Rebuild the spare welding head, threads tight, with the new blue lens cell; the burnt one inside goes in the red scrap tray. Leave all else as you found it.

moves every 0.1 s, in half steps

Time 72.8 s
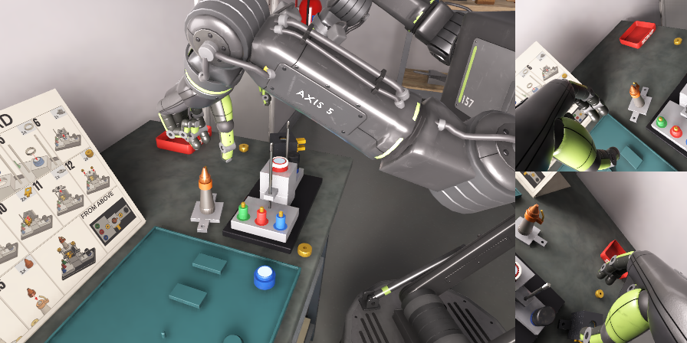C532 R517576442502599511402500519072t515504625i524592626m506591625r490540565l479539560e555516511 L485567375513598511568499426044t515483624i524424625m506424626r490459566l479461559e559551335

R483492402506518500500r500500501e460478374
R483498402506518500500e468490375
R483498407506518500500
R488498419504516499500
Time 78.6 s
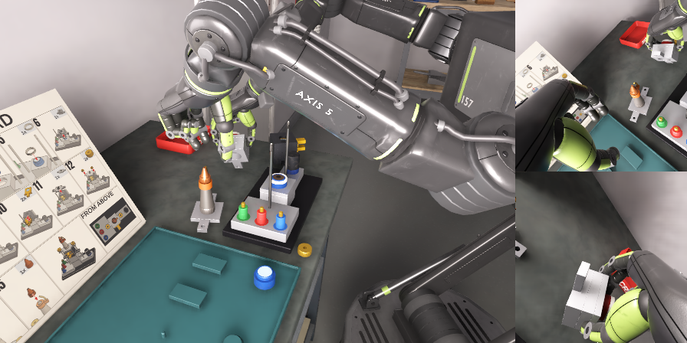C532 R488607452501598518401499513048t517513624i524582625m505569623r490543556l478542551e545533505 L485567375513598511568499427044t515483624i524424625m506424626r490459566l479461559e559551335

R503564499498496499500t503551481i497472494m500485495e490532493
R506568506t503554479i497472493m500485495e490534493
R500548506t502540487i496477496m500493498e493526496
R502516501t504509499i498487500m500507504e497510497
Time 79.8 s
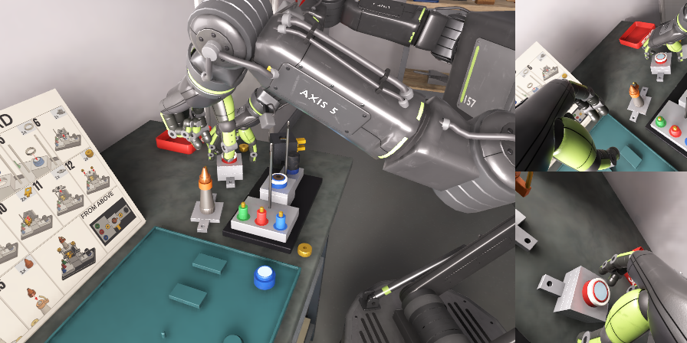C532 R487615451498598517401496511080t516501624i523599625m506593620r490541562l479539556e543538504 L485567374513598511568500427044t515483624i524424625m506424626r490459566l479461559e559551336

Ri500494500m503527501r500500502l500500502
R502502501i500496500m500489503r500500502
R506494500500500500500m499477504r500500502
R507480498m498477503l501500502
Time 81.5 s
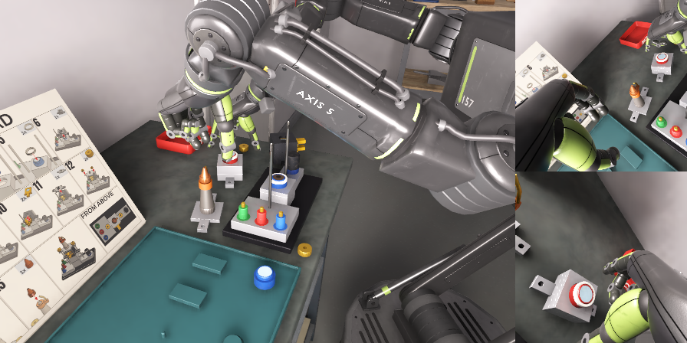C532 R488608452501598517401499511070t515490624i517604624m505547590r490540566l479539560e545534506 L485567375513598511568499426044t515483624i524424625m506424626r490459566l479461559e559551335

Rm501497486
Rm500499494
hold
R503482499500502500500t500511501i499489501
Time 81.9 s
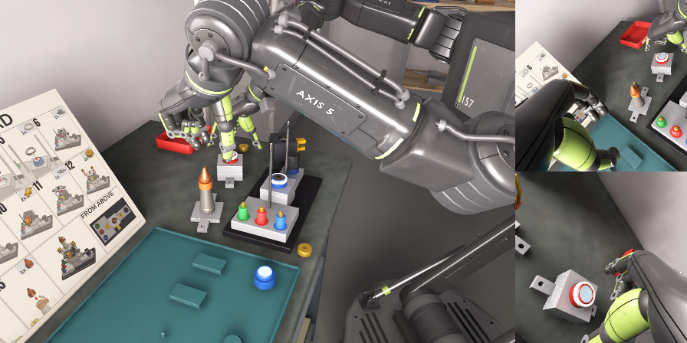C532 R488608452501598517401499511071t515488623i516605624m506544575r490540566l479539560e545534506 L485567375513598511568499426044t515483624i524424625m506424626r490459566l479461559e559551335

R503458499500504500500t500516501
R506432494500508500500t500515501i500487501
R511418487500510500500t500512500i500487500
R519412474500510500500t500513500i500487500
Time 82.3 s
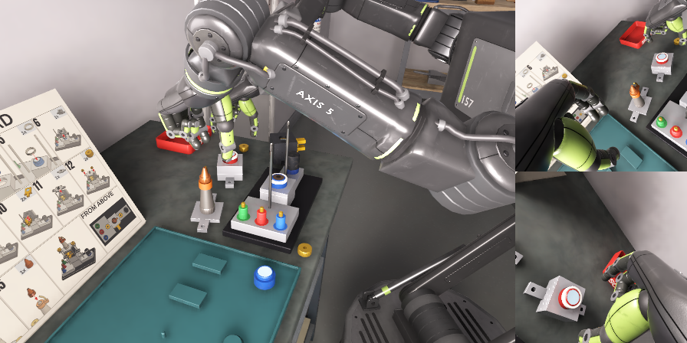C532 R489596450502599517401499516047t515505624i515590625m506544574r490540566l479539560e546528505 L485567375513598511568499426044t515483624i524424625m506424626r490459566l479461559e559551335

R526416464500510500500t500512500i500488500
R534426452501512498500i500494500
R540440441501512498500t502527495i503475496m500500498r500500498l500501498e500460446
R546454433500512500500t501504499i501493499m501500500r500501500l500501500
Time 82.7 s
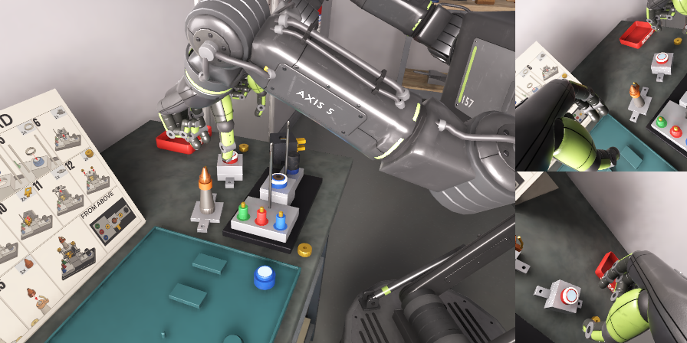C532 R495580441504599517403500525024t515520624i516575625m506544574r490540566l479539559e547519497 L485567375513598511568499427044t515483624i524424625m506424626r490459566l479461559e559551335

R550468428500510500500t502525493i503474493m500500498r500500498l500500498
R553480425500510500500t499487502i498512502m500500501r500500501l500500501
R553490425500512500500
R550494430501510498500m500500502
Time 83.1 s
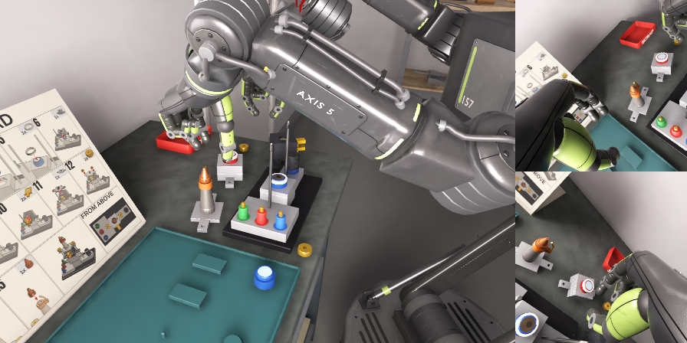C532 R506576424505599516405499533018t515524624i516571625m506543573r490540565l478539559e546515482 L485567374513598511568499426044t515483624i524424625m506424626r490459566l479461559e559551335

R542498442501508498500
R529498463500506500500
R513498485
R504498499
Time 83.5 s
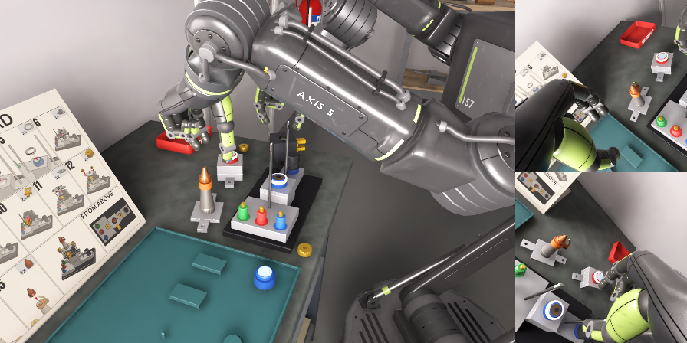C532 R512576415506598516407499537029t515516624i515577625m506543574r490540566l478539559e546514473 L485567374513598511568499426044t515483624i524424625m506424626r490459566l479461559e559551335

hold
hold
R502520501
R502546501
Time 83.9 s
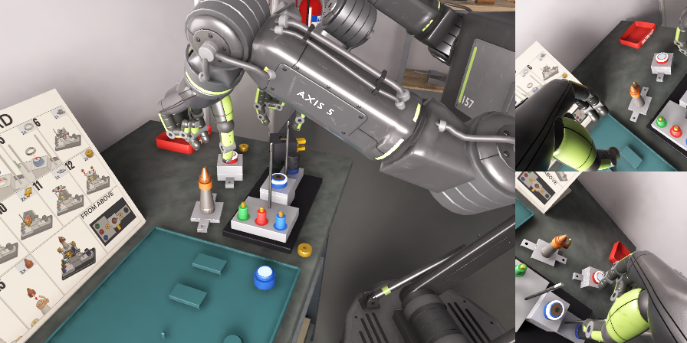C532 R512577415506599516407500537029t515516624i515577625m506544574r490540566l478539559e546515473 L485567374513598511568499426044t515483624i524424625m506424626r490459566l479461559e559551335

R501564503
R501570503500498500500
R503572503
R503570503
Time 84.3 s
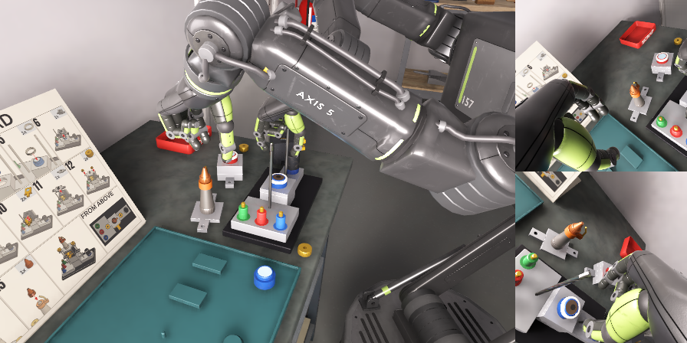C532 R512592416506598516407500536029t515516624i515577625m506544574r490540566l478539559e543522472 L485567374513598511568499427044t515483624i524424625m506424626r490459566l479461559e559551335

R502558501
R502544501
R501522503
R501506503
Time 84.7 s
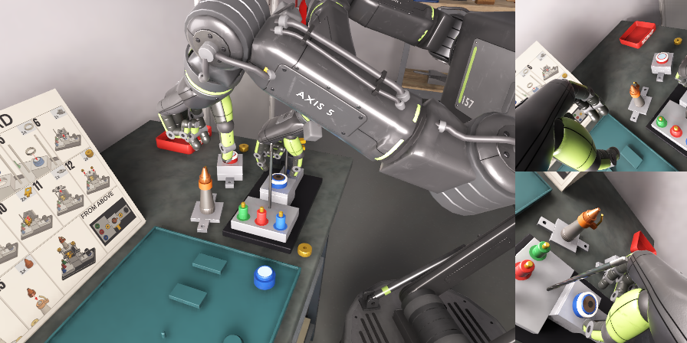C532 R512602415506598516407500536029t515516624i515577625m506544574r490540566l478539559e541527470 L485567374513598511568499427044t515483624i524424625m506424626r490459566l479461559e559551335

hold
hold
R504510501
R504522501
